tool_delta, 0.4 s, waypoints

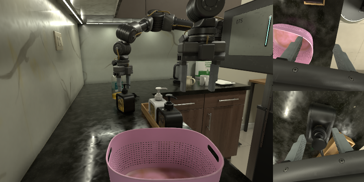R -73 190 834, 0 100 0, 58 0 81, 60. L 169 100 424, -1 100 -1, 100 1 3, 70. Camera 331, -1 25 97, 100 3 0

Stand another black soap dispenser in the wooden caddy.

R500500518500500500500 L500500500500501500500
